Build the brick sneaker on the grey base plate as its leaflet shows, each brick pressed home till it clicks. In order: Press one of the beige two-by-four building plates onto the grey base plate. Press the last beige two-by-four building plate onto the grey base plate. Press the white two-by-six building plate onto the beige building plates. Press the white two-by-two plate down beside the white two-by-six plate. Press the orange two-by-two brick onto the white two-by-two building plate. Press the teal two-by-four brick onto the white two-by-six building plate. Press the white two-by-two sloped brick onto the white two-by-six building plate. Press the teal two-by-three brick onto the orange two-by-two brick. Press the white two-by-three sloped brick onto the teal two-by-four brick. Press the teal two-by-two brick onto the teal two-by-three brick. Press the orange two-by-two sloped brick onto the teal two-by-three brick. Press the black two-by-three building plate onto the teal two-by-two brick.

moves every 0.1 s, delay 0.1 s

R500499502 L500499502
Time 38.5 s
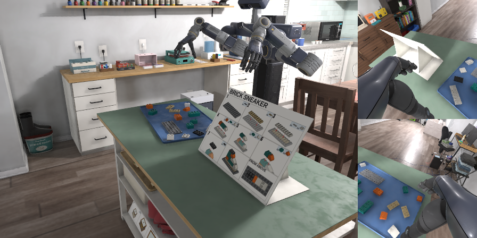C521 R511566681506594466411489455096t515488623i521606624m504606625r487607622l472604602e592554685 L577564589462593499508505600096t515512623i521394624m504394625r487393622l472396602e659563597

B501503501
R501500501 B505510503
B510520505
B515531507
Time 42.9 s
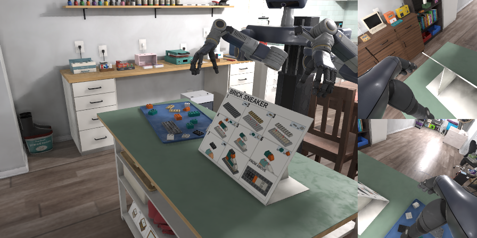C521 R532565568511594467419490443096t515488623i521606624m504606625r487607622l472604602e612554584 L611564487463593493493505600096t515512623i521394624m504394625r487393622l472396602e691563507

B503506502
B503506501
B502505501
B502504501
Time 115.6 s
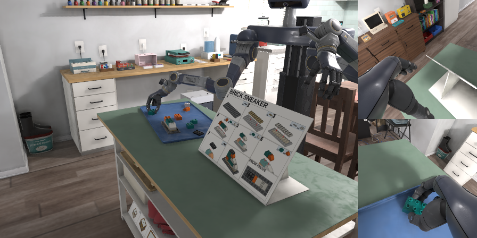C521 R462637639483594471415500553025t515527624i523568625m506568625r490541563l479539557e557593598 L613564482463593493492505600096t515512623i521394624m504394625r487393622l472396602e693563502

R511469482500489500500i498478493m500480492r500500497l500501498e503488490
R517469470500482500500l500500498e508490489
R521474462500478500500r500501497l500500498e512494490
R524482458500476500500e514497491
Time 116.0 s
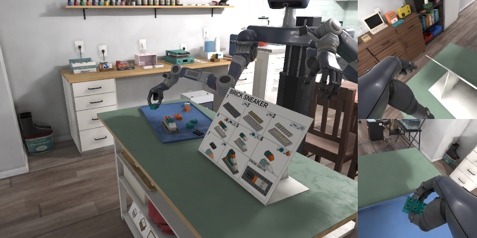C521 R466625631487594469408500538025t515528624i524568625m506568625r490541560l479540554e559588594 L613564482463593493492505600096t515512623i521394624m504394625r487393622l472396602e693563502

R525490456499474500500r500501498l500501498e515500492
R525495454499473500500e514502494
R525502454500473500500r499501498e514505497
R523507457500474499500e513506498
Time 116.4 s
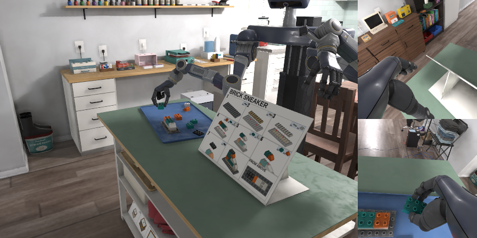C521 R477619611499594466400500501025t514528624i524567625m507568625r490542557l478541552e566588590 L613564482463593493492505600096t515512623i521394624m504394625r487393622l472396602e693563502

R517512468499481499500e510506500
R510514482499489500500e507507501
R505510493499495500500
hold
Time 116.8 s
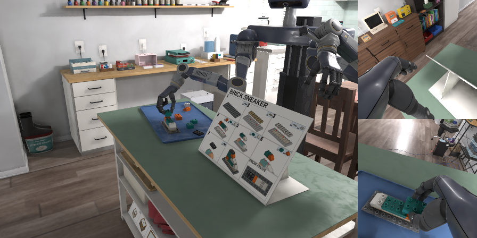C521 R485624596509594468404500472025t514528624i524567625m507568625r490542556l478541552e571591589 L613564482463593493492505600096t515512623i521394624m504394625r487393622l472396602e693563502

hold
hold
hold
R500501503500502500500
R500503505499503500500
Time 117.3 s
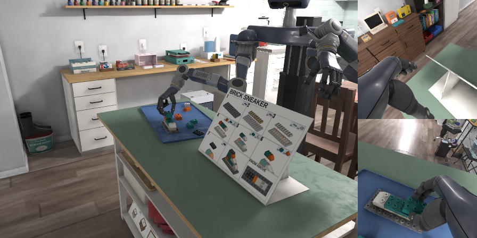C521 R485625596510594467404500471025t514528624i524567625m507568625r490542556l478541552e572592589 L613564482463593493492505600096t515512623i521394624m504394625r487393622l472396602e693563502

R500503504499503500500
hold
R500501501
hold
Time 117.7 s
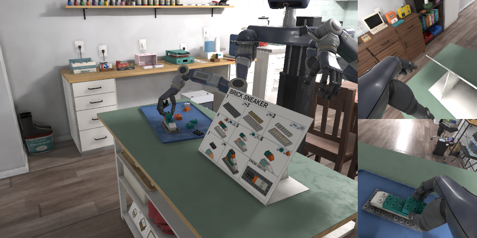C521 R485626596509594466403500474025t514528624i524567625m507568625r490542556l478541552e572592589 L613564482463593493492505600096t515512623i521394624m504394625r487393622l472396602e693563502

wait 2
R500500502
hold
R500502502
R501504501
R501506501
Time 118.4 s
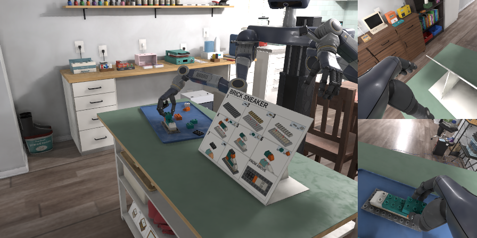C521 R485626597509594466403500474025t514528624i524567625m507568625r490542556l478541552e572593590 L613564482463593493492505600096t515512623i521394624m504394625r487393622l472396602e693563502

R501509501
R502512501t506538482i497479492r500501500l500501499
R502514502
R502512501
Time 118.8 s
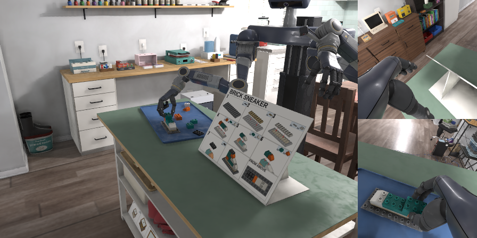C521 R485628597507594466403498475025t515528624i524568625m507568625r490542556l478541551e573594590 L614564482463593493492505600096t515512623i521394624m504394625r487393622l472396602e693563502

hold
hold
R501506501t502521493i498489497m499489496
R500502501t500501500i500500501m500499500
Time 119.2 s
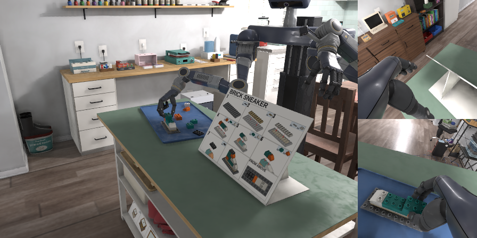C521 R485628597507594466403498474025t515528623i525568625m507568625r490543556l478542551e573594590 L614564482463593493492505600096t515512623i521394624m504394625r487393622l472396602e693563502

R500499500t500499500i500501500m500501500
R501496501t500498500i500503500m500503500
R502484504500501501500t500498500i500504500m500504500e499492496
R504472509500505502500t500494500i500506500m500505500r500499502l500499501e501488493
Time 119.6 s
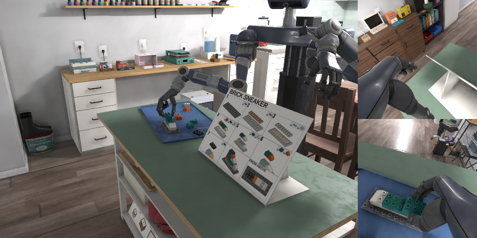C521 R485626597509594467403500474031t515525624i525570625m507571625r490543556l478542551e573594590 L613564482463593493492505600096t515512623i521394624m504394625r487393622l472396602e693563502

R508469516501516505500t500495500i499503500m499503500r500500504l501497503e517492491
R511472523500527507500i499500500m499500500r500499504l500499504e534497489
R512478526500532508500r500497504l501499503e540499492
R511484526500533507500r500498504l501499505e541498494
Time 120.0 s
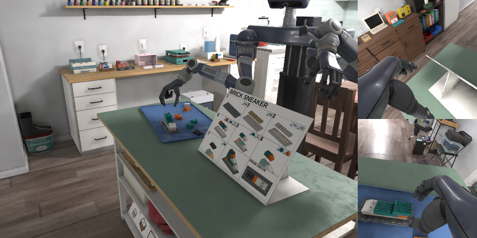C521 R488614605490594467400491504039t515520624i524574626m506574625r490542560l478540554e580590586 L613564482463593493492505600096t515512623i521394624m504394625r487393622l472396602e693563502

R511488527499533506500t500500501r500499505e538493494
R511490528498534504500l500500504
R510492528498534502500l500500502
R510494528497534500500r500500501
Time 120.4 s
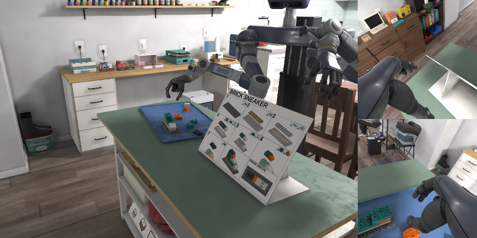C521 R492608616469592476416485552038t515520625i524573626m506573625r490540565l479539559e597587583 L613564482463593493492505600096t515512623i521394624m504394625r487393622l472396602e693563502

R510495528496534499500
R510496529496534497500
R509497530495535495500
R508498530494536493500
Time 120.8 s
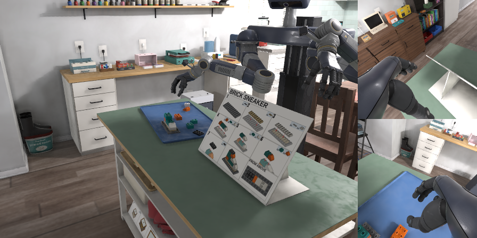C521 R497606629462592488452491587038t515520625i524573626m506573625r490540566l479539560e600580580 L613564482463593493492505600096t515512623i521394624m504394625r487393622l472396602e693563502

R508500529494534492500e467486496
R508501529493532492500e463484498
R508502528493531491500e458483501
R508503528492531490500e454483504
